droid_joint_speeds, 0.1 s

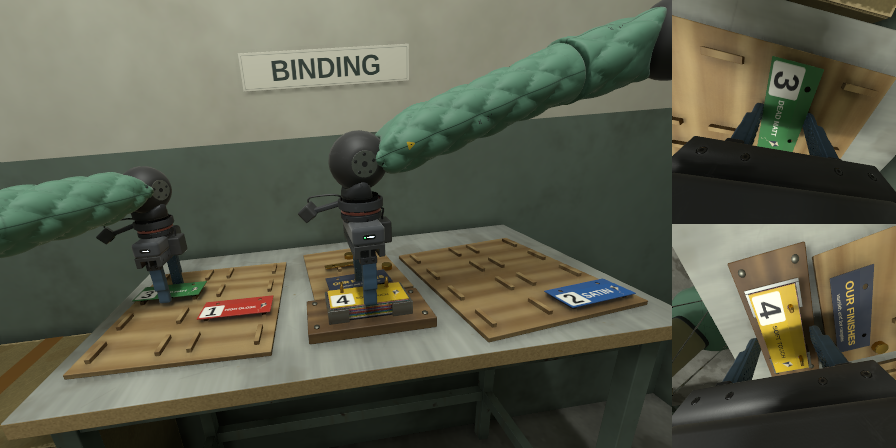R joints 120 34 -115 119 -72 73 2, 636 -58 66, 0 0 -100, 97 -26 0, 70. L joints 96 44 -95 88 94 -90 -63, 879 270 30, 0 0 -100, 96 -29 0, 55. Torso joints 452. Camera 201 147 331, 89 -33 -30, -37 -93 -7

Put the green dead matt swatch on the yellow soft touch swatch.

[0.21, 0.17, -0.03, 0.09, 0.15, 0.07, -0.12, 0.35, 0.18, -0.03, -0.09, 0.18, 0.13, -0.01, 0.20, 0.52, -0.007]
